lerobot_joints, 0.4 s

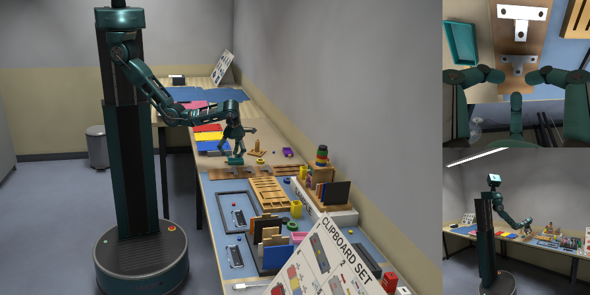R joints -52 35 74 36 -106 102, 338 412 883, 8 -6 -99, 78 -61 10, 32, tips 0 -27 137, 20 11 136, -21 12 136. Torso joints 691. Base. Camera 1705 -129 1569, -86 31 -40, 33 94 1
{"j1.pos": -52.5, "j2.pos": 35.0, "j3.pos": 74.4, "j4.pos": 35.6, "j5.pos": -105.7, "j6.pos": 101.7, "grip.pos": 22, "thumb_x.pos": 0.0, "thumb_y.pos": -26.6, "thumb_z.pos": 137.3, "index_x.pos": 19.8, "index_y.pos": 11.5, "index_z.pos": 135.9, "middle_x.pos": -20.8, "middle_y.pos": 12.0, "middle_z.pos": 135.9, "t1.pos": 690.6, "forward.pos": 0.0, "left.pos": 0.0, "turn_left.pos": 0.0}

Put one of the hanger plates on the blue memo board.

{"j1.pos": -52.6, "j2.pos": 34.8, "j3.pos": 74.8, "j4.pos": 35.5, "j5.pos": -105.5, "j6.pos": 101.6, "grip.pos": 22, "thumb_x.pos": 0.0, "thumb_y.pos": -24.3, "thumb_z.pos": 136.6, "index_x.pos": 21.2, "index_y.pos": 12.5, "index_z.pos": 136.6, "middle_x.pos": -20.7, "middle_y.pos": 12.5, "middle_z.pos": 136.6, "t1.pos": 690.6, "forward.pos": 0.0, "left.pos": 0.0, "turn_left.pos": 0.0}
